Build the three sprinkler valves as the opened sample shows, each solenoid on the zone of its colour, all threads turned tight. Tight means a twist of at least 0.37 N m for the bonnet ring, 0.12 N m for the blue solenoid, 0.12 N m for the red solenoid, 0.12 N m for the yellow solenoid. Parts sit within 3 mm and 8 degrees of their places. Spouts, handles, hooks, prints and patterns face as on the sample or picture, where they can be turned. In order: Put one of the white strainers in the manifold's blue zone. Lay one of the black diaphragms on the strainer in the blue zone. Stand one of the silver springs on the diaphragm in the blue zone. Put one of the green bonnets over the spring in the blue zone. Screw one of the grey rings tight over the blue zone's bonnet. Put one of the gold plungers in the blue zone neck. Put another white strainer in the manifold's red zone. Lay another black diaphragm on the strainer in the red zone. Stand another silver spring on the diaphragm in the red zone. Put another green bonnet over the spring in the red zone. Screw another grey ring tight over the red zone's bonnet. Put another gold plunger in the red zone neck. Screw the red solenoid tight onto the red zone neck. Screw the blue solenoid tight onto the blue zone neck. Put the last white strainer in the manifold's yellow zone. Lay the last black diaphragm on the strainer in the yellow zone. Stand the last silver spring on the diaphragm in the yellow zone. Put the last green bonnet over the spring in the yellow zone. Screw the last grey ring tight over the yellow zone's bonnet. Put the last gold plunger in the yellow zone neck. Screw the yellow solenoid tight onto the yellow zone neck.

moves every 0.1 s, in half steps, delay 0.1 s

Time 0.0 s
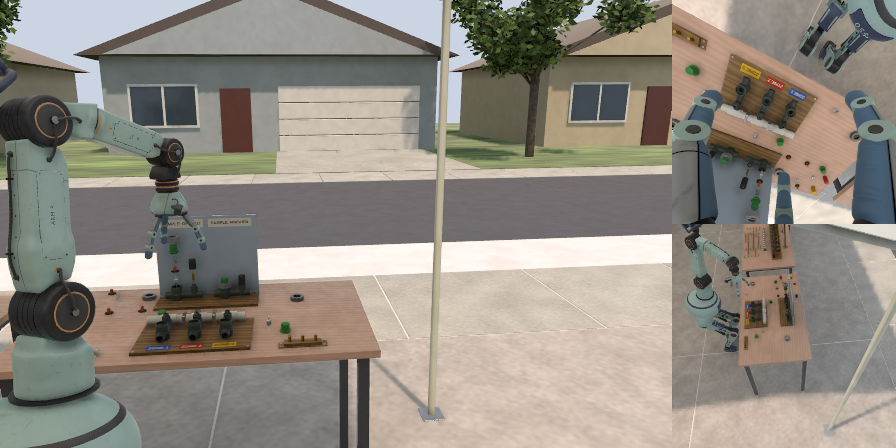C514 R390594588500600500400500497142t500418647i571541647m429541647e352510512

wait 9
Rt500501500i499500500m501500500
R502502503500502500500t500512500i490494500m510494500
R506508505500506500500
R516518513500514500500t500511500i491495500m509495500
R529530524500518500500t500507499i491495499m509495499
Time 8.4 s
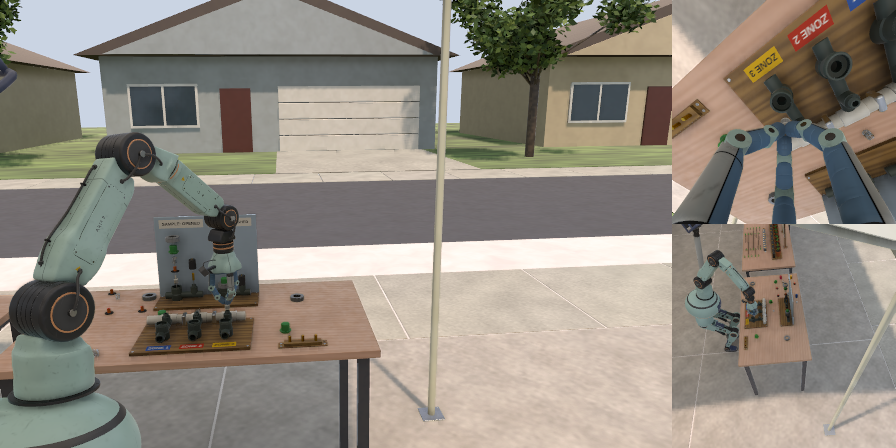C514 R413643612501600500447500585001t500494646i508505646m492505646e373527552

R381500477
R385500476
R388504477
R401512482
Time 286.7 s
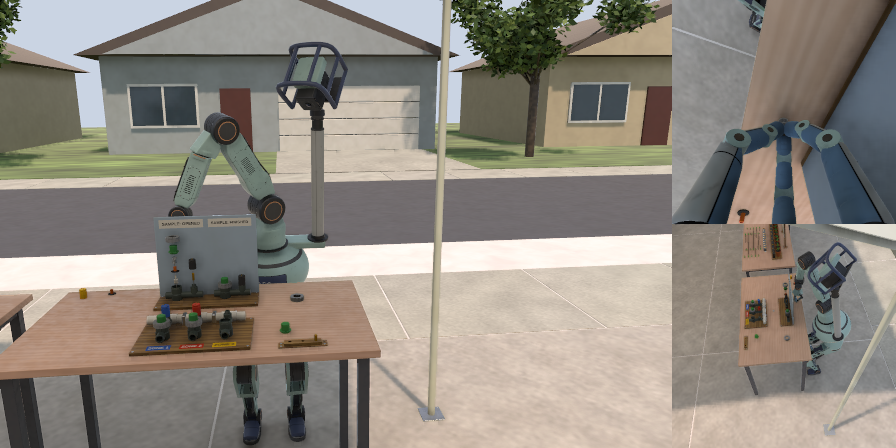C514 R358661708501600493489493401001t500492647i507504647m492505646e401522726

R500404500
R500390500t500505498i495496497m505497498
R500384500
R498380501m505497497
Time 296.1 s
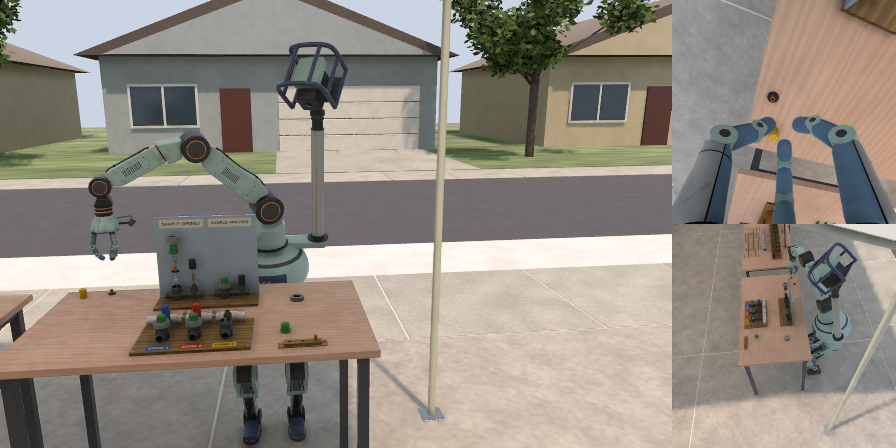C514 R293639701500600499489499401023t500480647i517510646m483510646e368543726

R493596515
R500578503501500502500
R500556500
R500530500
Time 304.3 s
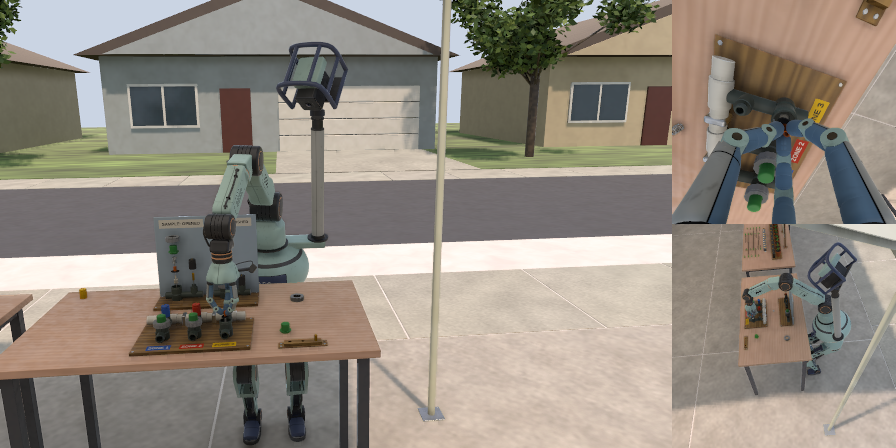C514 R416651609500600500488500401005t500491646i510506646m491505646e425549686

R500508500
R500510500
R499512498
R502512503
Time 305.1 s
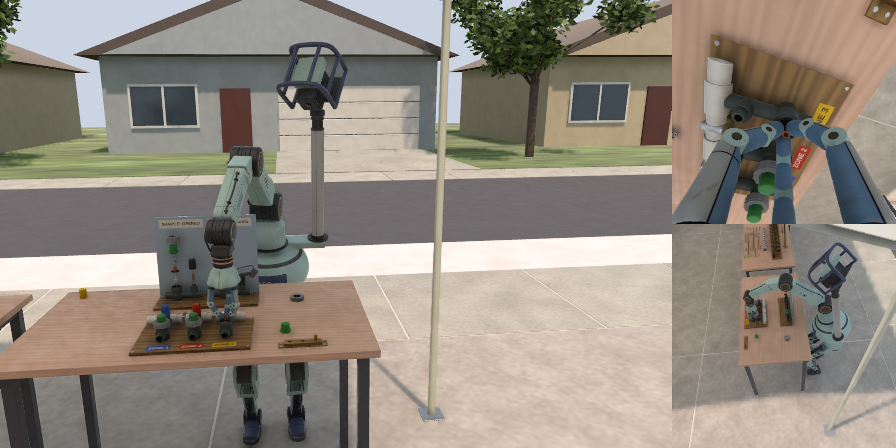C514 R417654609500600500488500401006t500491646i511506646m490505646e425550686

R498502497
Rt500502499i496498498m505499497
hold
hold
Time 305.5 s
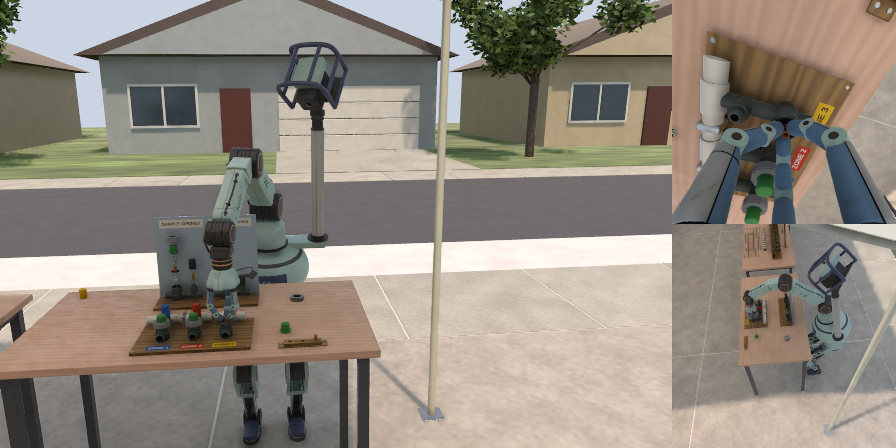C514 R416655609500600500488500401007t500490646i511506646m489505646e425551685

hold
hold
hold
Rt500501499i498499499m502499499
Rt500501500i499500500m501500500
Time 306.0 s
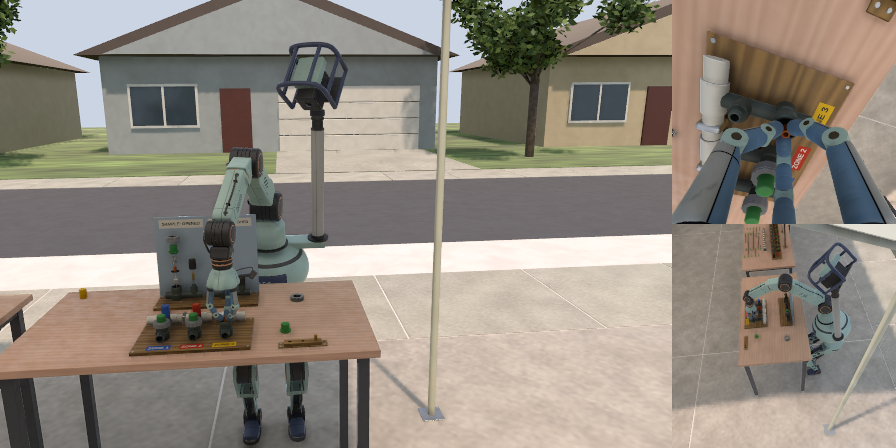C514 R416655609500600500488500401007t500490646i511506646m490506646e425551685

Rt500498500i502501500m498501500
Rt500496500i504502500m496502500
Rt500488500i508505500m492505500
Rt500486500i508505500
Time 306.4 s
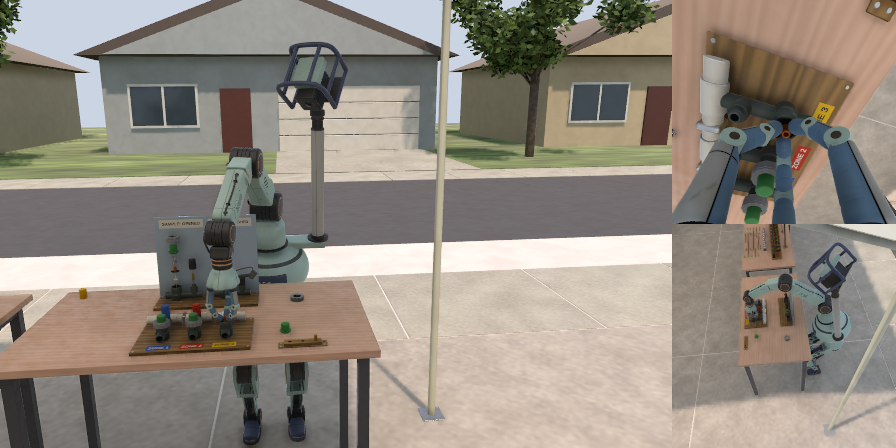C514 R416655609500600500488500401012t500489646i514508646m487507646e425550685

Rt500487500
Rt500495500
R500498500t500501501i499500501
R500492500
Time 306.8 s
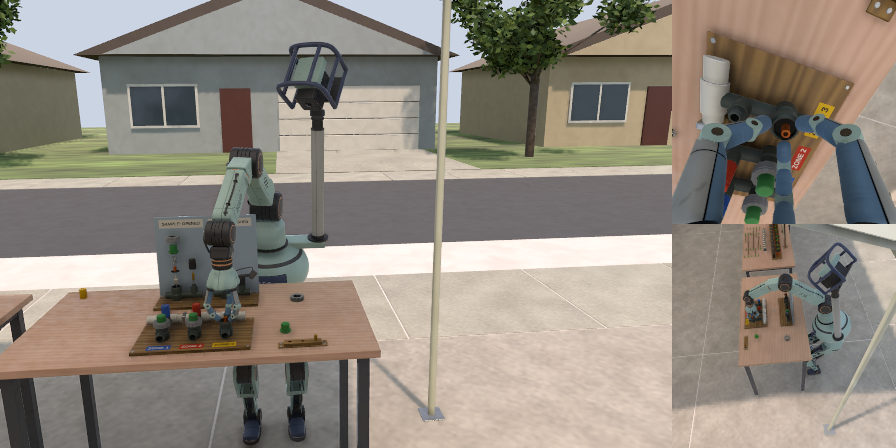C514 R416655609500600500488500401031t500475646i521512646m481511646e425550685

R500480500t500503500i498499500
R498462501
R489448513
R479442530
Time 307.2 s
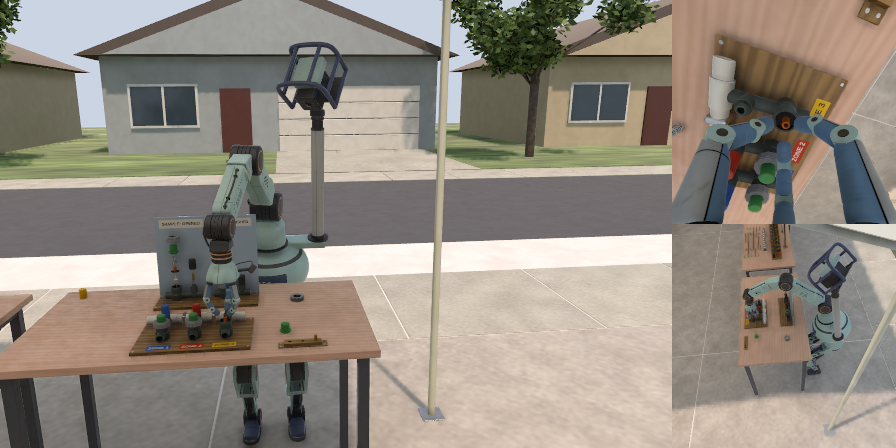C514 R416649609500600500488500401028t500478647i519511646m481511646e425548687

R466452549
R451472569
R439494580
R435514588
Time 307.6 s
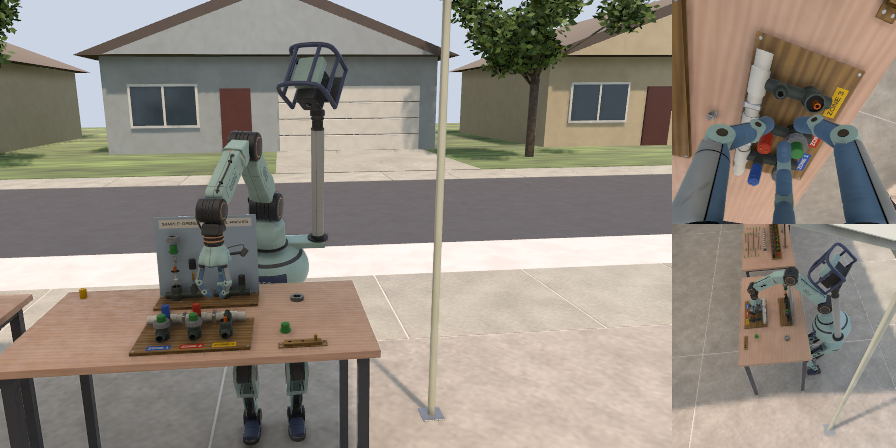C514 R405640623500600499489499401027t500478646i518511646m481511646e422535699

R433528592
R435536591
R438546586
R444554577
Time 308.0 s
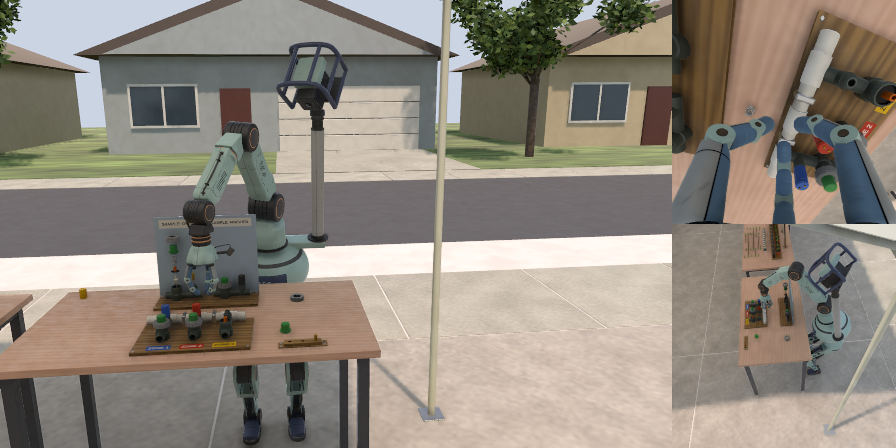C514 R391648643500600499488499401027t500478646i518511646m481511646e417530706

R456558559
R474556536
R488544518
R495526506
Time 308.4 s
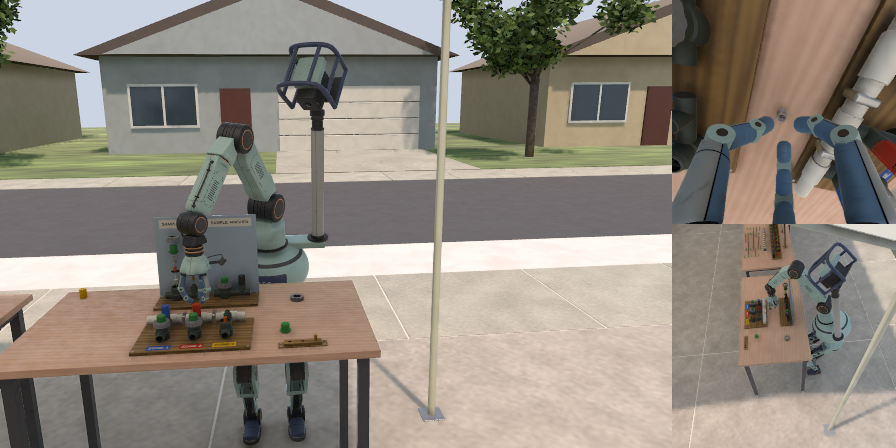C514 R384659652500600500488500401027t500478646i518511646m481511646e413531705

R498510501
hold
hold
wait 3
R500504500
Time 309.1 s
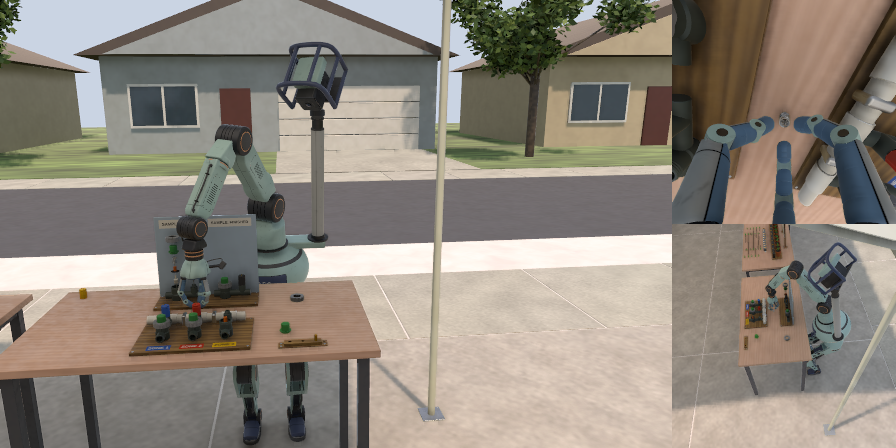C514 R384661652500600500488500401027t500478646i518511646m481511646e412533703

R500508500
R500514497
R500520497
R500522500
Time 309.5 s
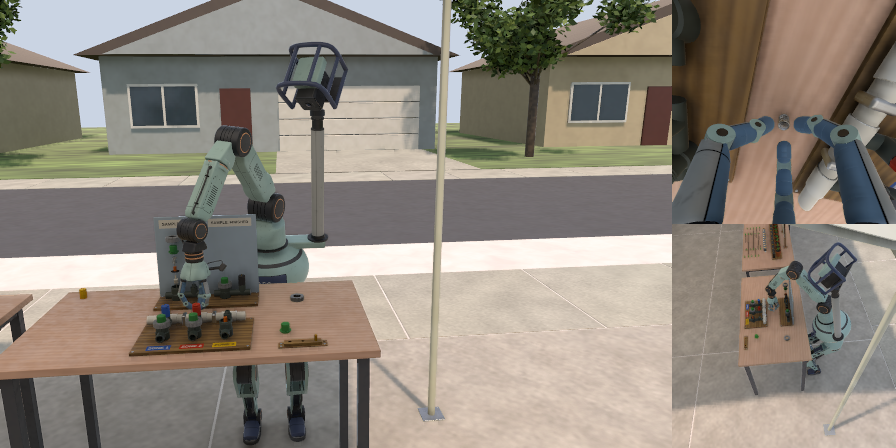C514 R384664652500600500488500401027t500478646i518511646m481511646e412534702

R500520500
R500514500
R500508500
hold
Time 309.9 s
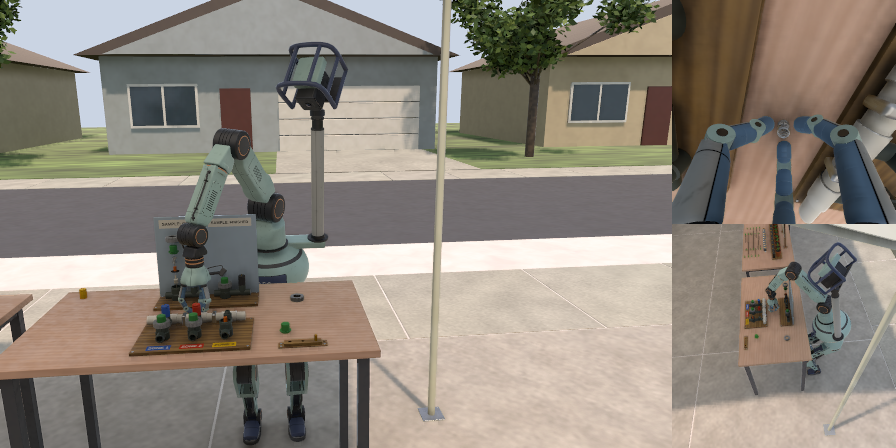C514 R384667652500600500488500401027t500478646i518511646m481511646e411536700

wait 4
Rt500505500i496497500m504498500
hold
hold
Rt500505500i496498500m504498500
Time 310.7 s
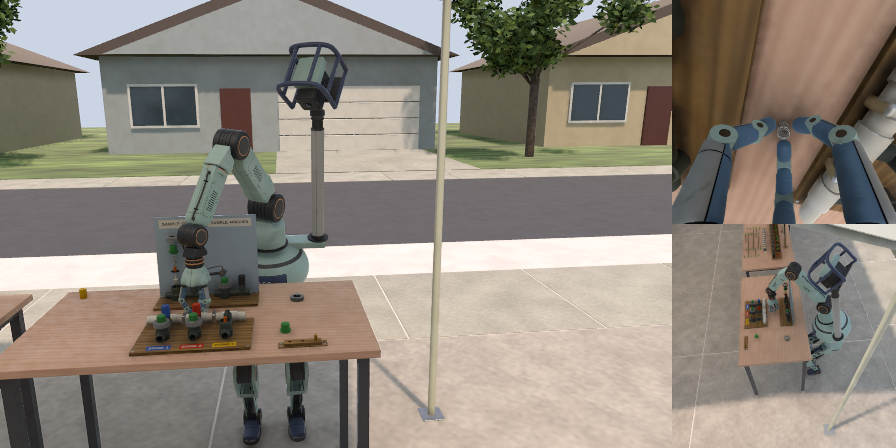C514 R384668652500600500488500401020t500483646i516509646m484510646e411536700

Rt500505500i496498500m504498500
Ri496498500m504498500
Rt500505500i496497500m504497500
Rt500502499i498498499m502498499
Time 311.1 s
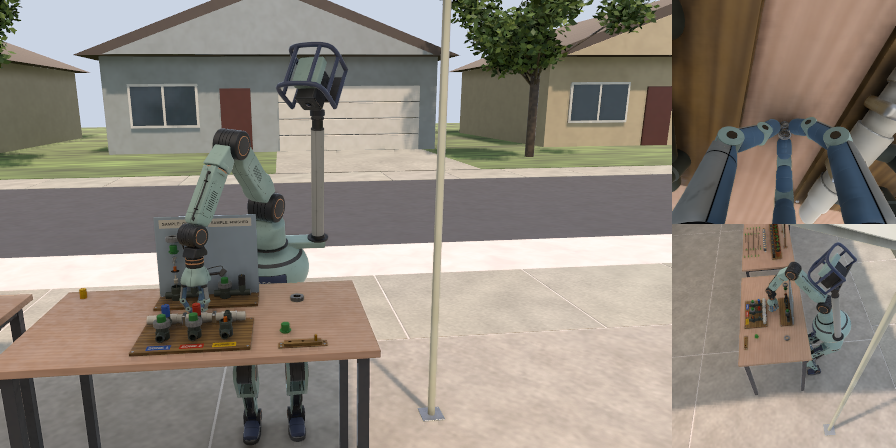C514 R384667652500600500488500401013t500487647i512507647m487508647e411536700

Rt500503498i496497497m504497497
hold
R500498500m504498498
R500494500i496498498
R500480497
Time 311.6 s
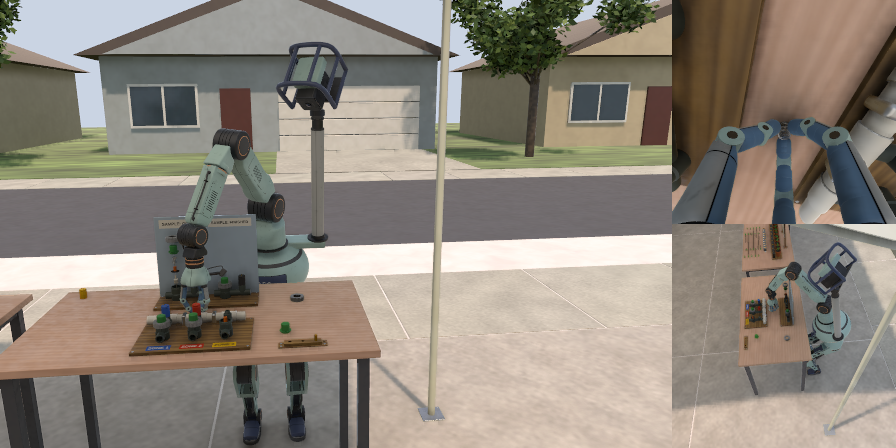C514 R384667652500600500488500401012t500487646i512507646m487507646e411536700

R502462496
R510444486
R522428469
R537424449
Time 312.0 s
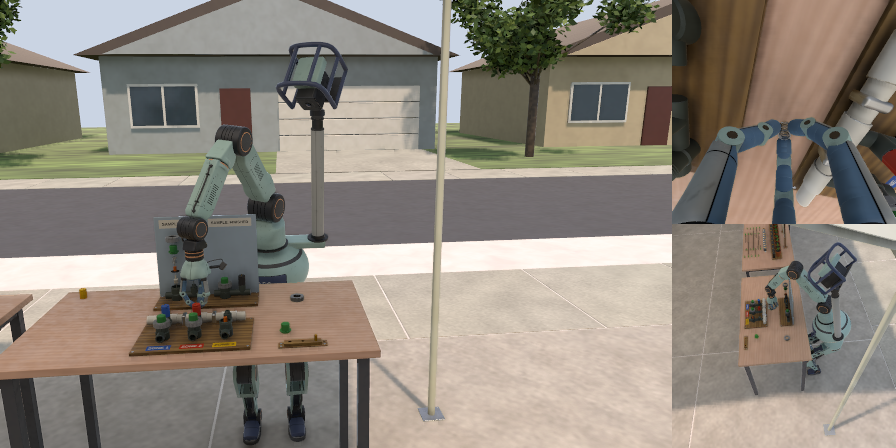C514 R386657650500600500488500401012t500487646i512507646m487507646e415531705

R548434434
R558450422
R562464414
R565474409
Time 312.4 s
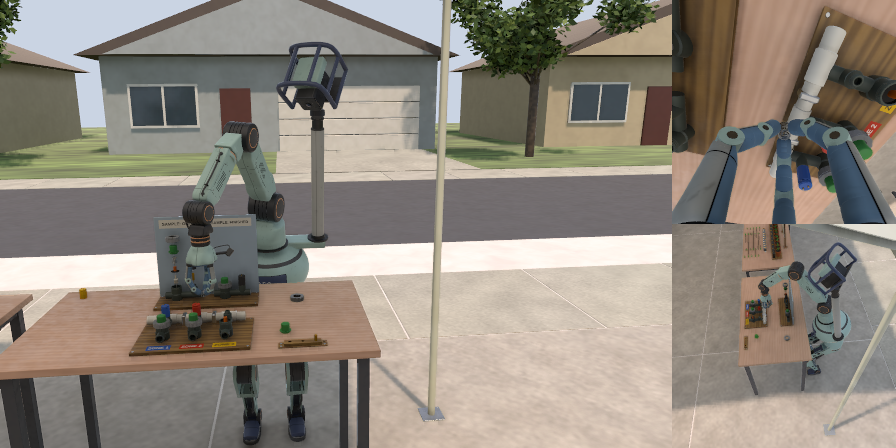C514 R395645637500600500488500401012t500487646i512507646m487507646e419531704

R565482409
R563492413
R556508423
R543522440
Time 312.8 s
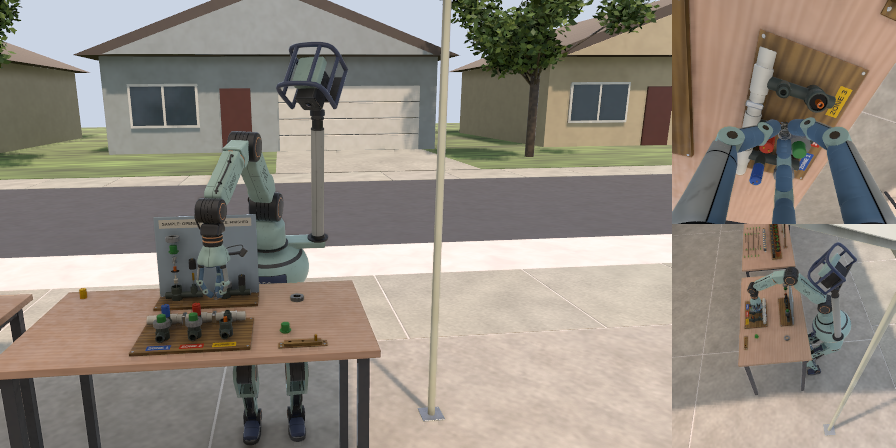C514 R409641617500600501488501401012t500487646i512507646m487507646e423539695

R528534463
R513534481
R504522492
R500512500
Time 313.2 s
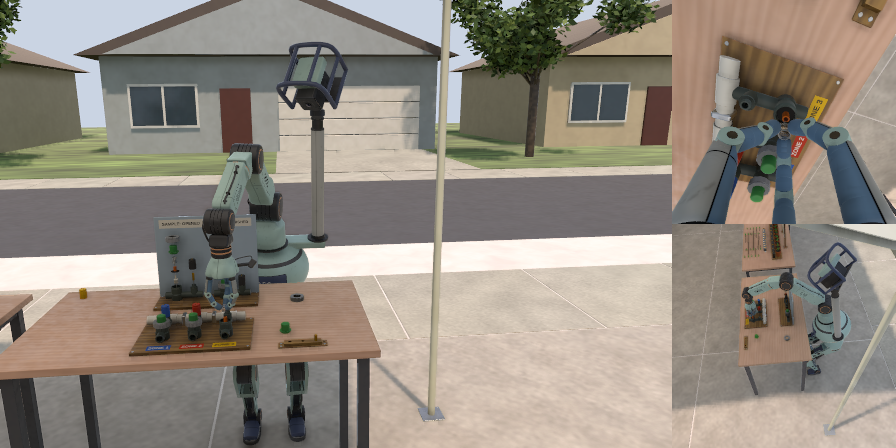C514 R416647608500600501488501401012t500487646i512507646m487507646e425548687

hold
hold
hold
hold
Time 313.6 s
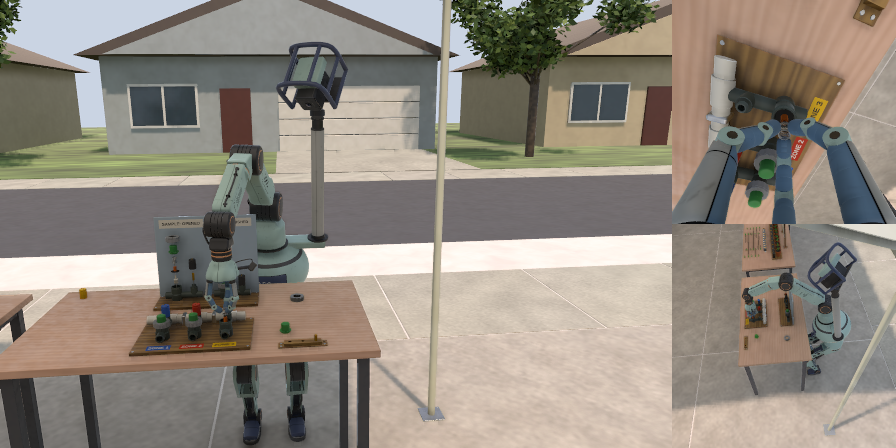C514 R416648608500600500488500401012t500487646i512507646m487507646e425548687

hold
Ri497498499m504498498
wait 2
R500502500
R500506500
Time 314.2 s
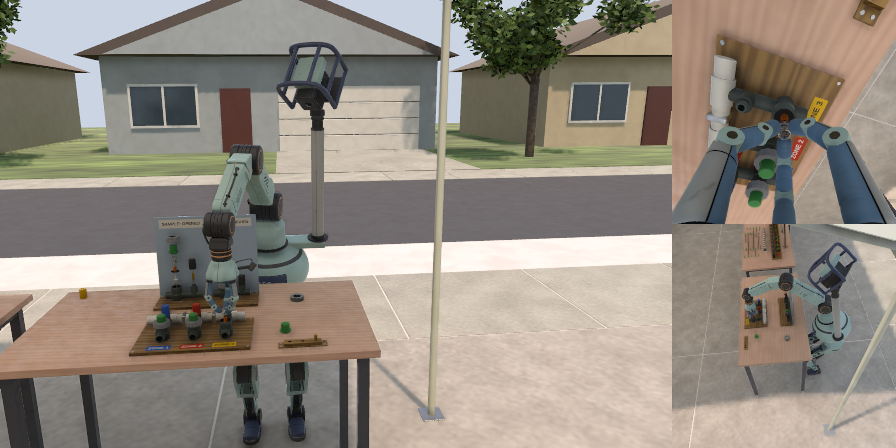C514 R416648608500600500488500401012t500487646i512507647m487507646e425548687

R500514500
R501520502
R501520502
R500520500
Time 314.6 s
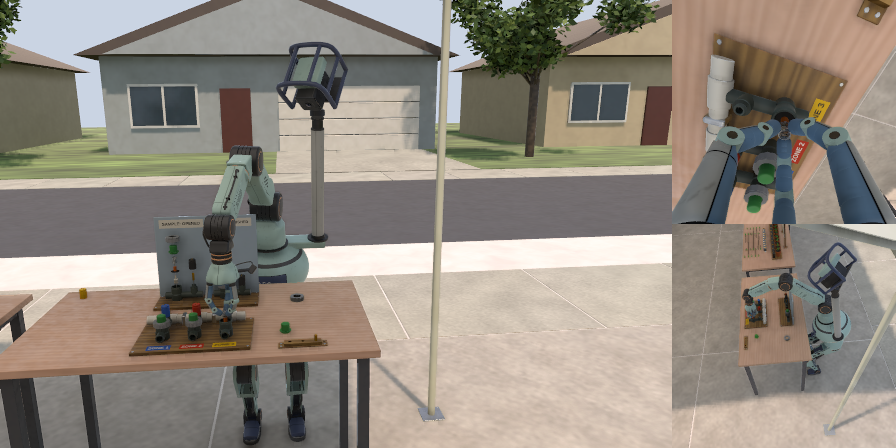C514 R416652608500600500488500401012t500487646i512507647m488507646e425549686

R500514500
R500508500
hold
hold
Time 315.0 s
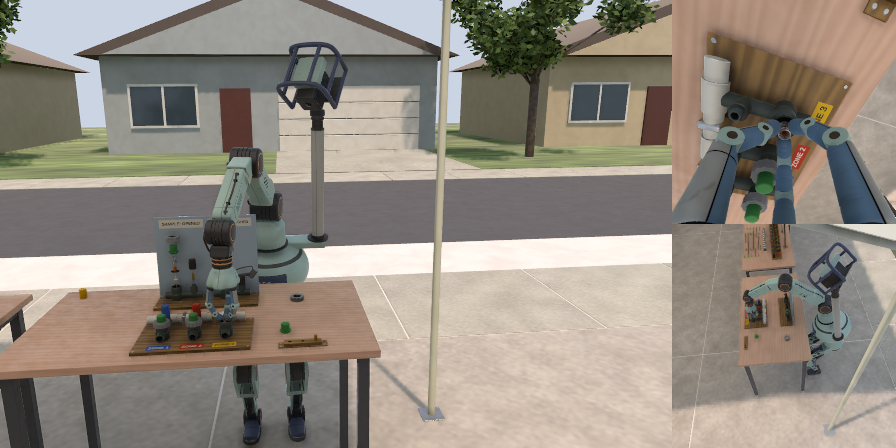C514 R416654608500600500488500401012t500487646i512507647m488507646e425550685

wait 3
Rt500501499i498499499m502499499
Rt500499500i499500500m501500500
Rt500498500i502501500m498501500
Rt500496500i504502500m496502500
Rt500489500i510506500m490506500
Rt500488500i510506500m490506500
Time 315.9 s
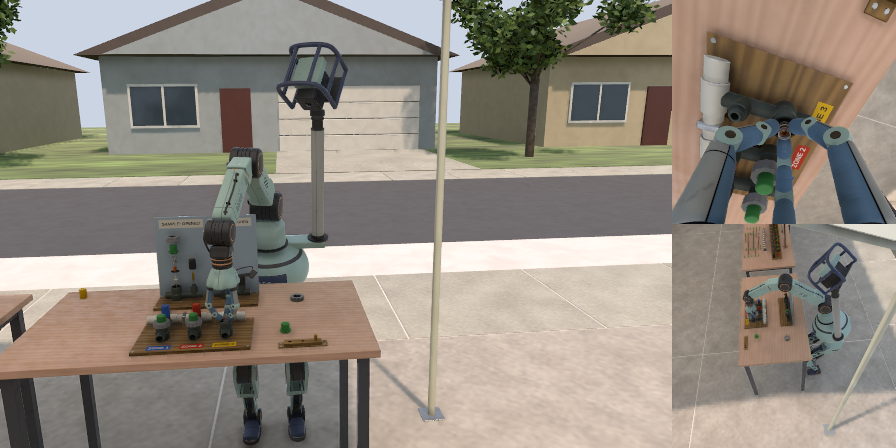C514 R416654608500600500488500401017t500484646i515508647m485509646e425550685

Rm493504500
Rt500496500
hold
hold
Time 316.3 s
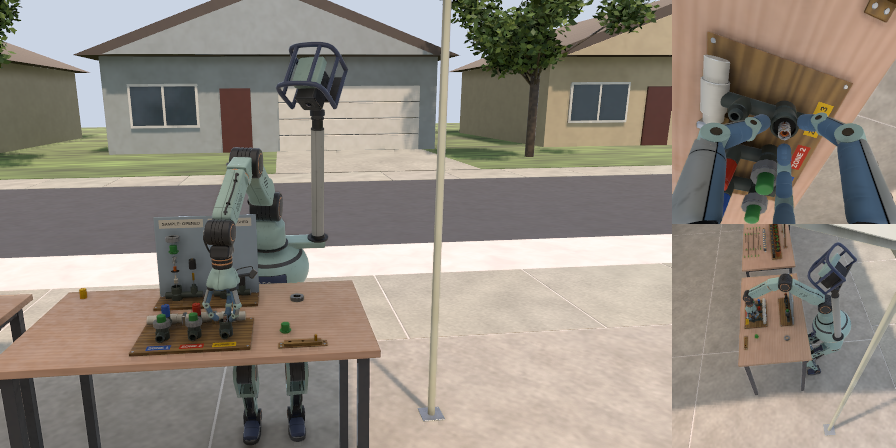C514 R416654608500600500488500401038t500473646i524514647m477514646e425550685

R500498500
R500494500
R502484499
R504472499
R518468504
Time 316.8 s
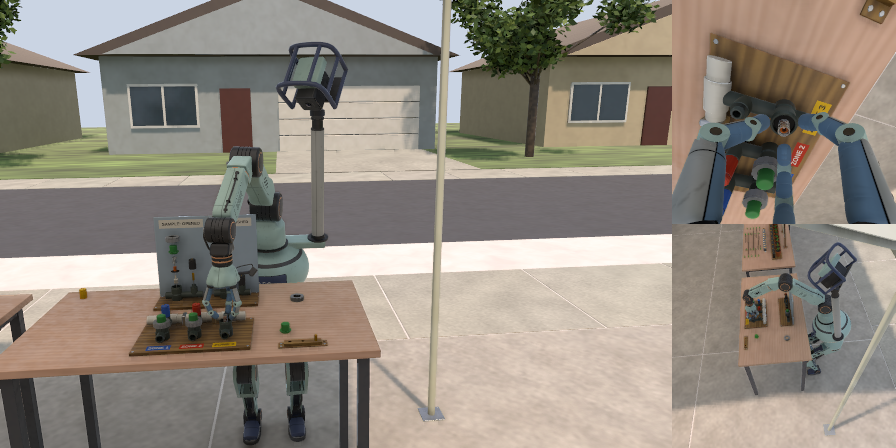C514 R417652608500600500488500401038t500473646i524514647m477514646e425550686

R537470511
R563482516
R584500521
R595516523
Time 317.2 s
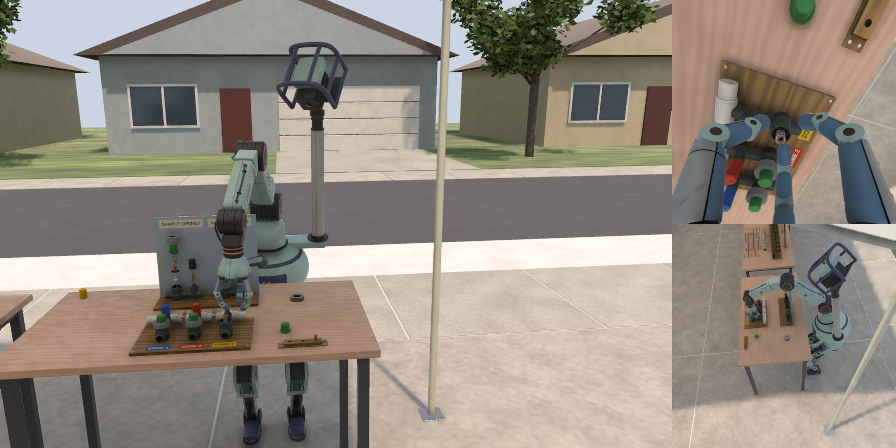C514 R430647612500600500488500401038t500473646i524514647m477514646e431544690

R600526527
R599530525
R589530522
R576532520
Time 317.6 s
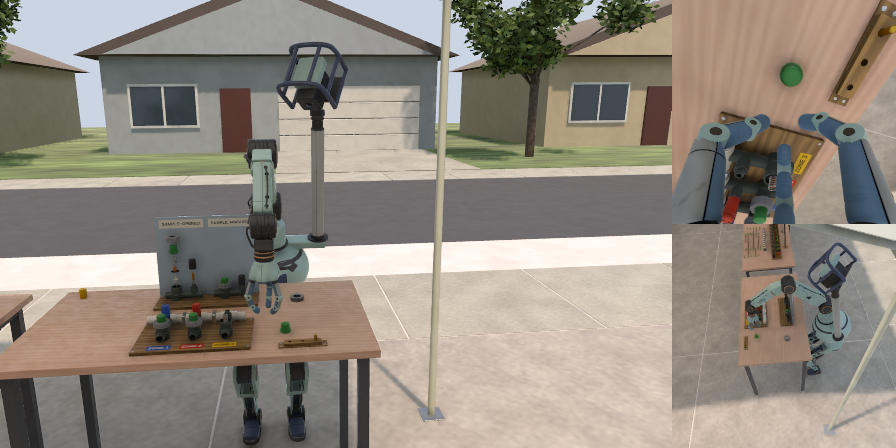C514 R448652616500600500488500401038t500473646i524514647m477514646e438544691

R558530515
R536524509
R517516503
R503508500
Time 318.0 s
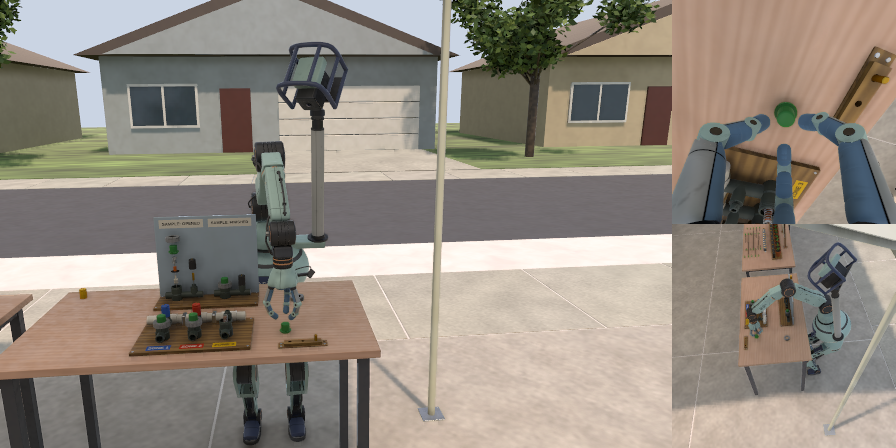C514 R459659619500600500488500401038t500473646i524514647m477514646e444546690

R500502500
hold
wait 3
R500502500
R502506499
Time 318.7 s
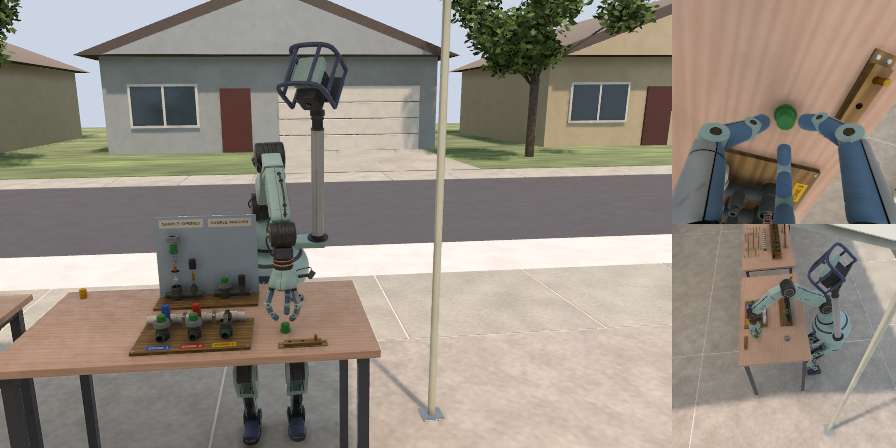C514 R460659619500600500488500401038t500473646i524514647m477514646e444546690

R502516496
R502526496
R502528499
R500524500
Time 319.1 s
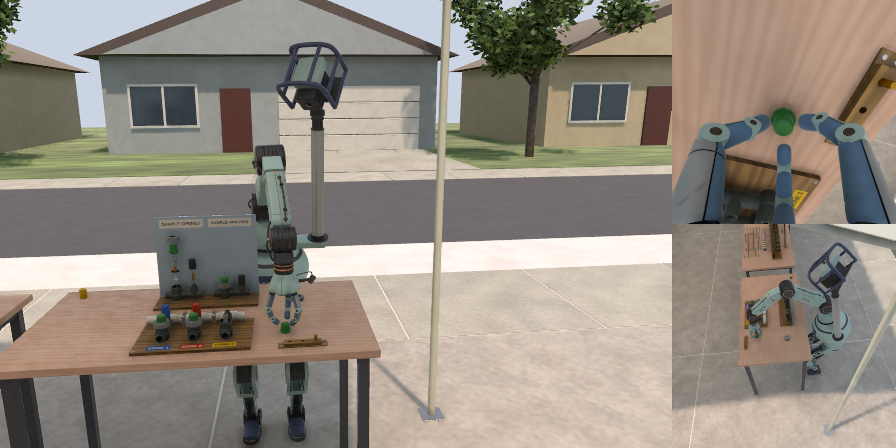C514 R460664619500600500488500401038t500473646i524514647m477514646e445549688

R500516500
R500510500
hold
hold
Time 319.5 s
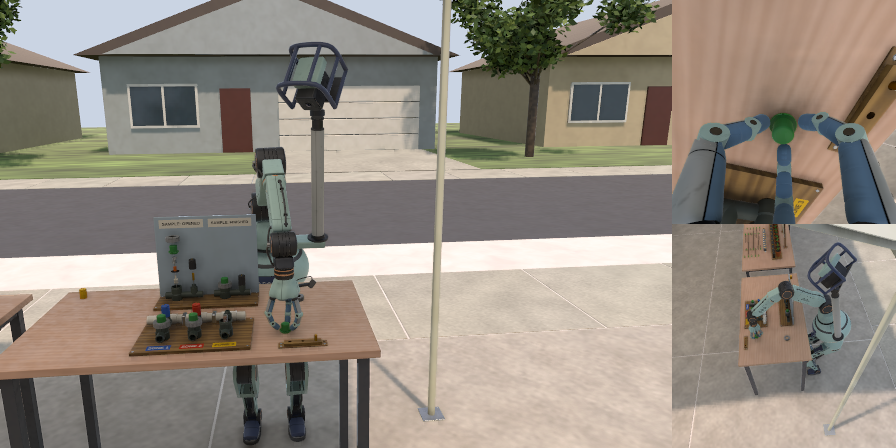C514 R460666619500600500488500401038t500473646i524514647m477514646e445550687

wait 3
Rt500505500i495497500m504498500
hold
Rm504498500
Rt500505500i495497500m504497500
Rt500505500i495497500m504497500
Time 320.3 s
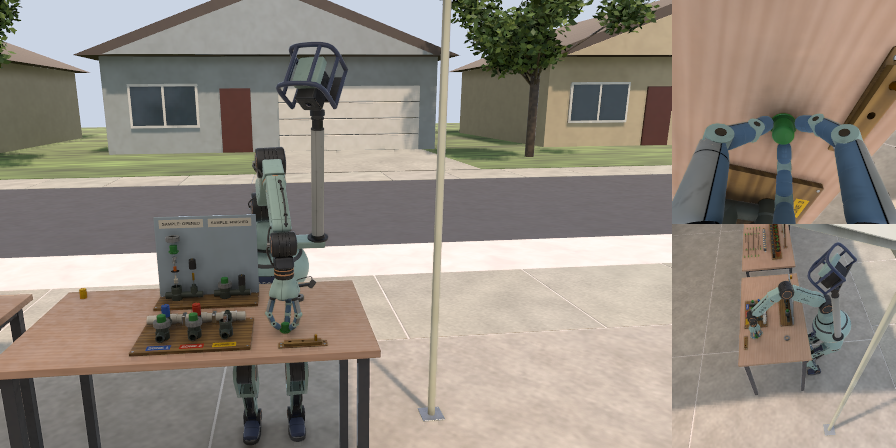C514 R460666619500600500488500401029t500478646i520511647m480512646e445550687

Ri495497500
Rt500499500i495497500m499500500
Rt500503499i496498498m503498498
Rt500506497i493496496m508496496
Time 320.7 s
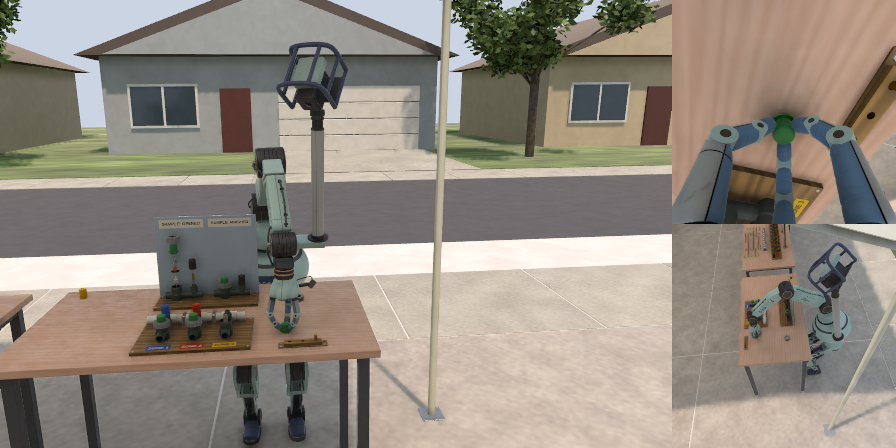C514 R460666619500600500488500401023t500480647i516509648m482510647e445550687

Ri495497497m507497497
R500498500t500504498i497498498m506497498
R500492500m505497498
R492480499i496497498
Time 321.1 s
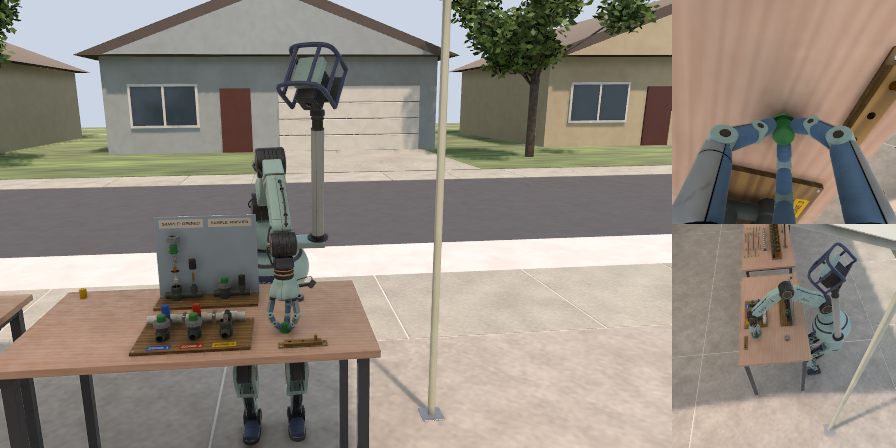C514 R460666619500600500488500401022t500481646i515509647m483510646e445550687

R477464495
R452452488
R426446482i495497498
R408446477m505496498
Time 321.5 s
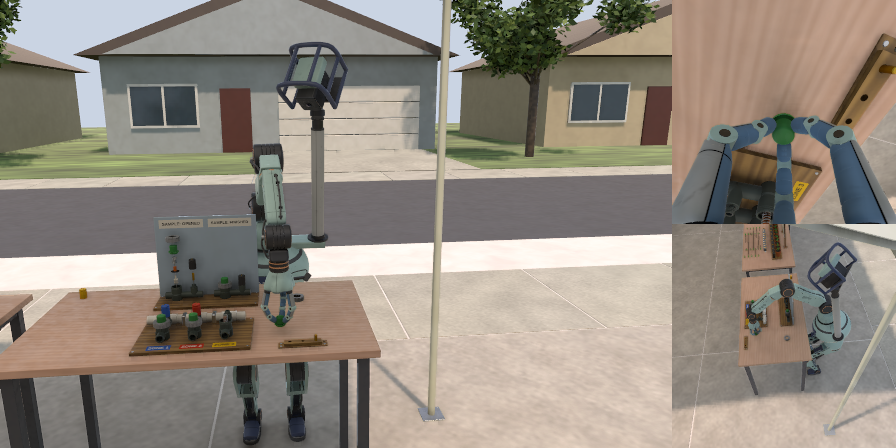C514 R452657617500600500488500401022t500481646i516509647m483510646e440546689

R397448475t500504499
R397454475
R401458475t500505498i495497497
R413468478m506497498
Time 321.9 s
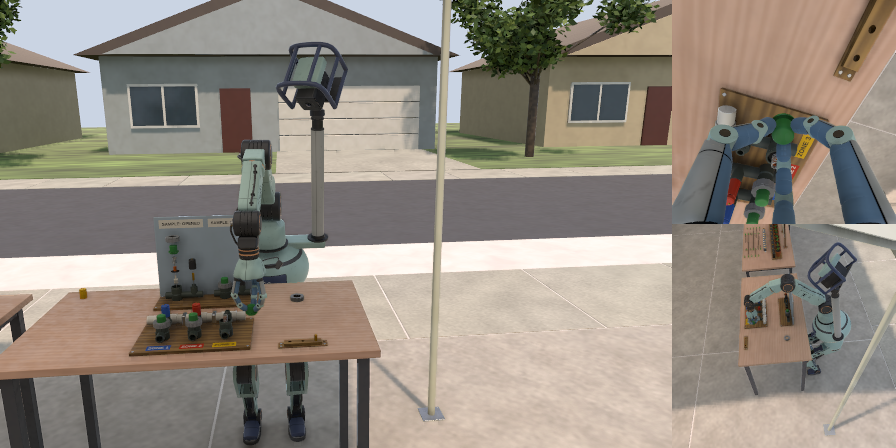C514 R430646611501600500488500401022t500481647i515509647m483510646e430544690

R428480482i494497497m506496497
R455494488m507496497
R479504495t500505498
R494506499
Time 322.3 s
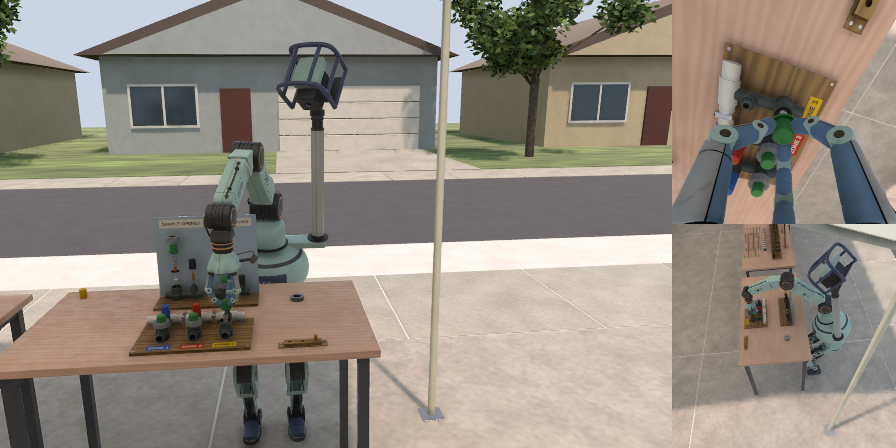C514 R417643608501600500488500401022t500481646i515509646m483510646e426546689

hold
R500500500
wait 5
R502502499
R503506500
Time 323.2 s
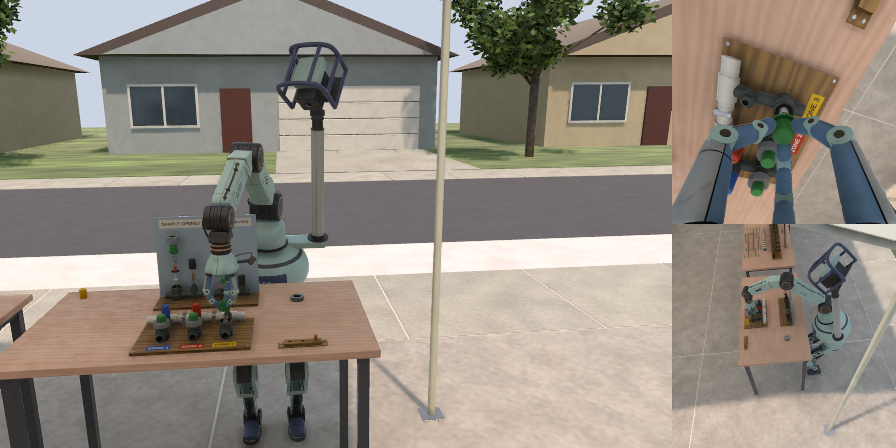C514 R416643608500600500488500401022t500481646i515509646m483510646e425547688

R503516500
R500524500
R500530500
R500528500
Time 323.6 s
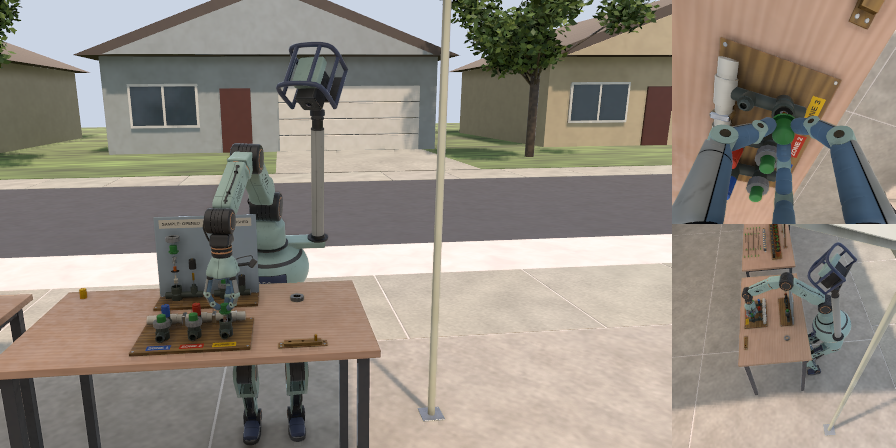C514 R417647608500600500488500401022t500481646i515509646m483510646e425548687

R500518500
R500510500
R500506503
R499504506
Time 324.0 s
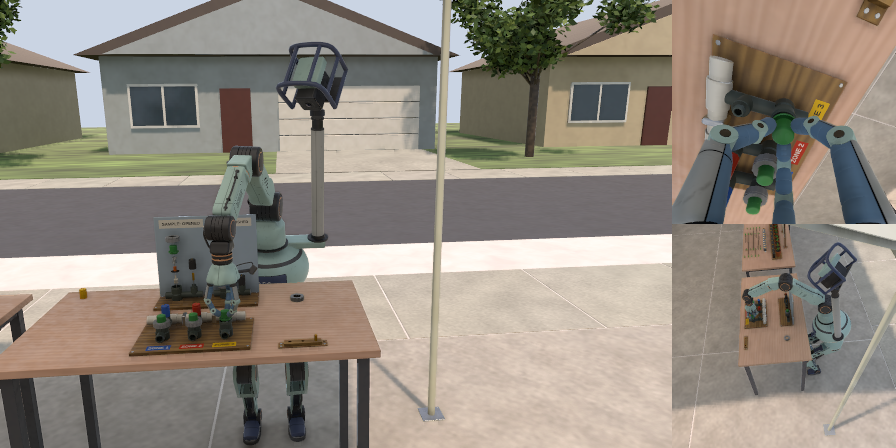C514 R417651608500600500488500401022t500481646i515509646m483510646e425549686

R497502502
R495502496
R500502493i495496498m507495497
R505500494
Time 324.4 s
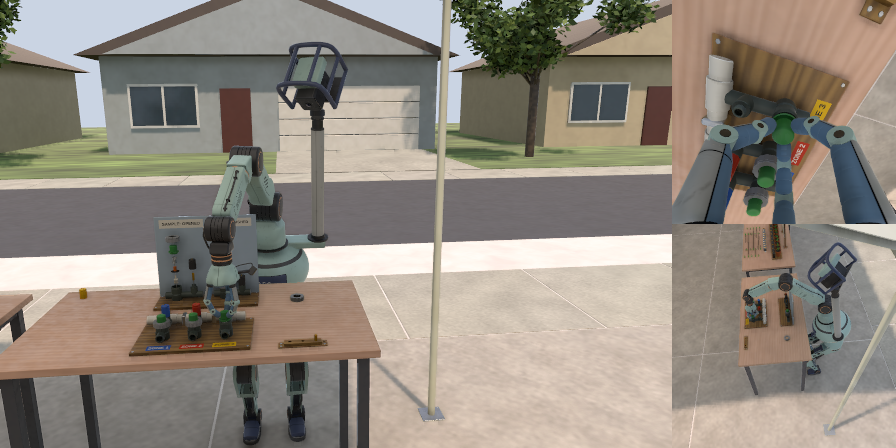C514 R416652608500600500488500401022t500481646i515509646m483510646e425549686

R508500497
R507502503
R500502507
R497502507
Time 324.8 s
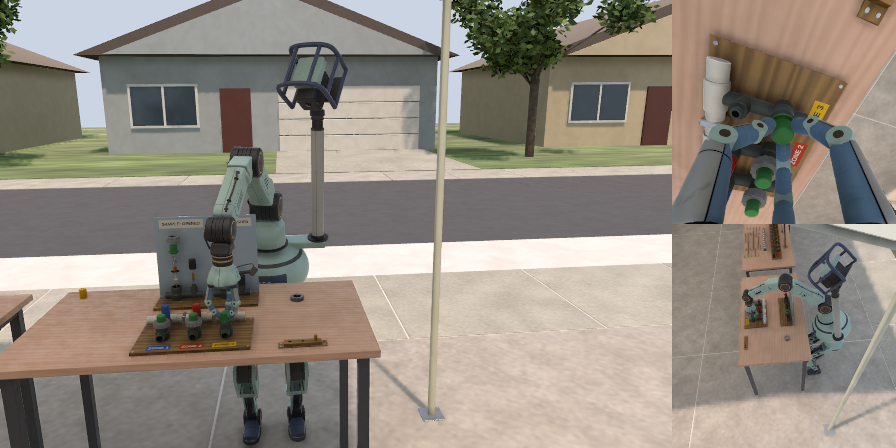C514 R417652608500600500488500401021t500481646i515509647m483509646e426549686

R497504502i497497498m506497497
R499504498m505497498
R500504497m506496497
Ri496496498
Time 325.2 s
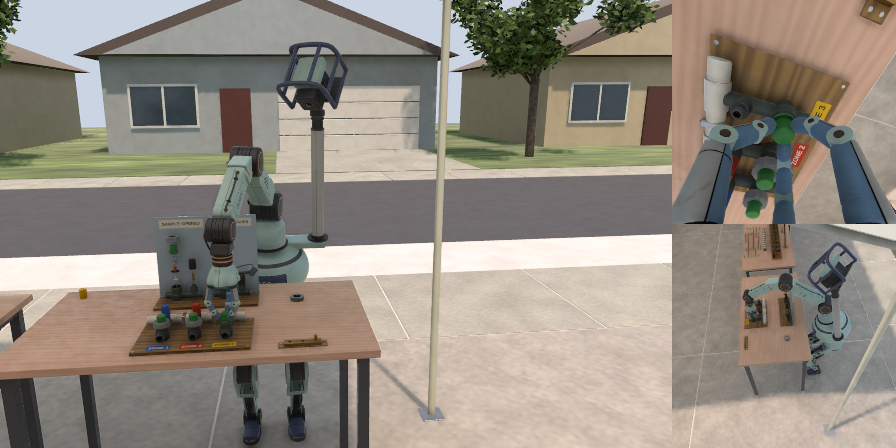C514 R417653608500600500488500401022t500481646i516509646m483510646e425550686

Ri495496498
Rm506495497
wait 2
Rt500503499i497498499m503498499
Rt500501500i500501500m501500500
Rt500498500i502501500m498501500
Rt500496500i504502500m496502500
Rt500489500i511506500m491505500
Rt500481500i516509500m483510500
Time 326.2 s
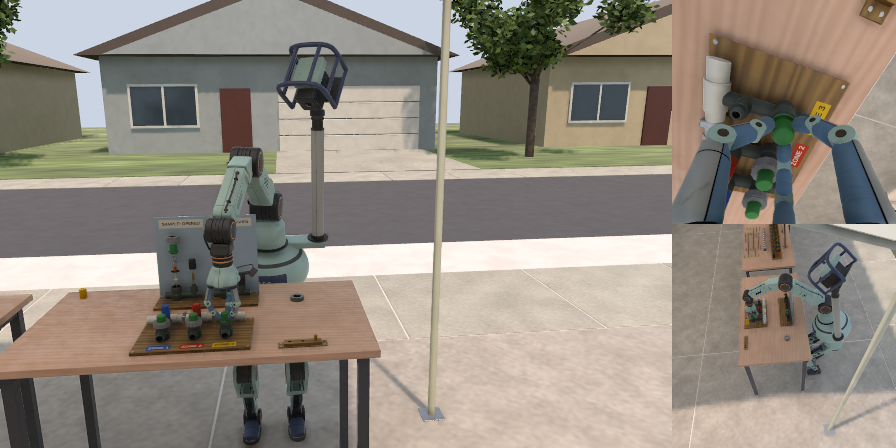C514 R417653608500600500488500401030t500476647i519511647m479512646e425550686

Rt500485500m488507500
Rt500492500i508505500
hold
hold
